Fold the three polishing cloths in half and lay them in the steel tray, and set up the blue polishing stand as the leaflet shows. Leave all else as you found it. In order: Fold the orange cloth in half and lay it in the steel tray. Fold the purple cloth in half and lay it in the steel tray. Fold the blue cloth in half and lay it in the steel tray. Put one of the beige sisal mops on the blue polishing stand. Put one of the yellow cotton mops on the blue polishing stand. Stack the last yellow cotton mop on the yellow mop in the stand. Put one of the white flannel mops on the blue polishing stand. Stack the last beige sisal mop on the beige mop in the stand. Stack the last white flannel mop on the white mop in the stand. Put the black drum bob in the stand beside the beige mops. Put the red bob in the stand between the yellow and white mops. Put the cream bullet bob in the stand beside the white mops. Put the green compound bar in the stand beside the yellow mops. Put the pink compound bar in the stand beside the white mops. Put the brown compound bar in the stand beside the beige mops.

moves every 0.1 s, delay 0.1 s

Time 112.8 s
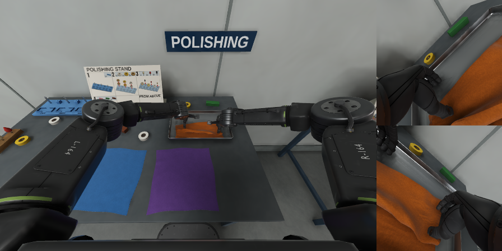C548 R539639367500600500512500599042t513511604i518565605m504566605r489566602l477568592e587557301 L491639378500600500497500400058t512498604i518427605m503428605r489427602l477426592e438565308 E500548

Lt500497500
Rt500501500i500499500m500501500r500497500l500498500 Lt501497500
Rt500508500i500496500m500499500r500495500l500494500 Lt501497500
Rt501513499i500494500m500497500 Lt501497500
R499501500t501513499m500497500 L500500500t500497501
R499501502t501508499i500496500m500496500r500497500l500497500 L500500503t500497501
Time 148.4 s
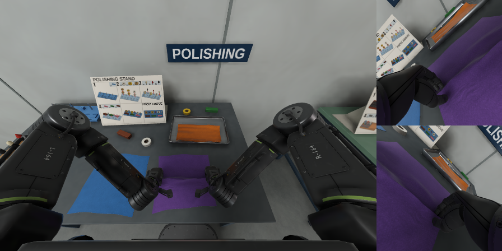C548 R520655302500600503494497600006t513533603i517550604m504552605r489548602l477550592e573566306 L465655299500600502505502400016t513474605i518448605m503443605r489449602l477447592e413565302 E500548

Rt500503499m500497500r500499500l500499500 Lt500495500i500506500r500506500l500505500
Lt500493499i500507499r500506500l500505500
Ri500498500r500499500l500499500 Lt500497499i500507499r500506500l500505500
Rt500504499 Li500506499r500506500l500506500
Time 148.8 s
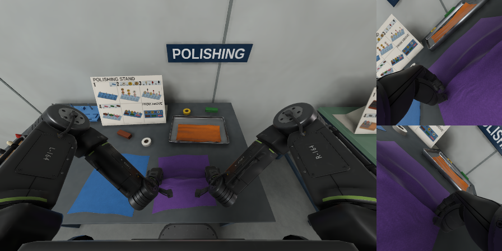C548 R520655302500600503494497600004t513533602i517549604m504551605r489547602l477549592e573566307 L465655299501600501505501400011t512472605i518455605m503443605r489456603l477454592e413565302 E500548

Rr500499500l500499500 Li500505499l500506500
Ri500497499 Li500504499
Rm500497499r500499500l500499500 Li500504499
Rt501505499
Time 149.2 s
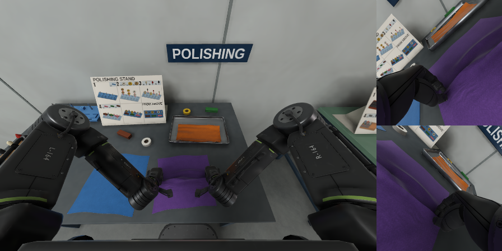C548 R520655302500600503494497600003t513533603i517549604m504550605r489546602l477548592e573566307 L465655299501600501505501400009t512473605i518459605m503443605r489461603l476460592e413565302 E500548

Lt501494499i499500500r500494500l501494500
Ri500497499r500499500l500499500 Lt501489497i499502499m500502500r500495500
Lt501486496i499504498m500503499
Ri500496499
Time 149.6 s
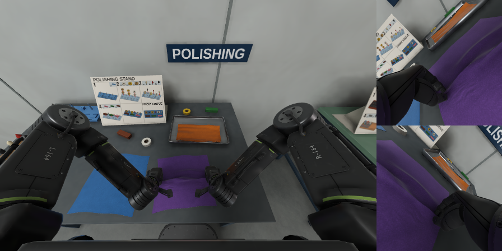C548 R520655302500600502494498600002t513534603i518549604m503549604r489545602l477547592e573566307 L465655299501600501505501400007t512471605i517458605m504444605r489457602l477455592e413565302 E500548

Li500506498
hold
Rt500505498m500498500
Lt501488496l500501500
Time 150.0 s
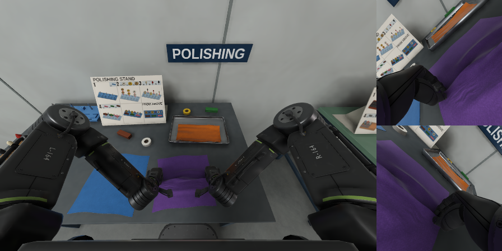C548 R521655302500600502494498600002t513534603i518548605m503549605r489545602l476546592e573566307 L465655299501600501505501400005t513470604i519458606m504446604r489456603l477455592e413565302 E500548

Rr500499500l500499500
Rt500506498i500496499m500497499 Lm500501500r500501500
R500500500t501507498i500495499 L500501500t501487496i498507497
R500499500 L500500500
L500499500
R500498500t500508497m500497499r500499500
R500496501i499496498l500499500 L500496500t502488496i500509497
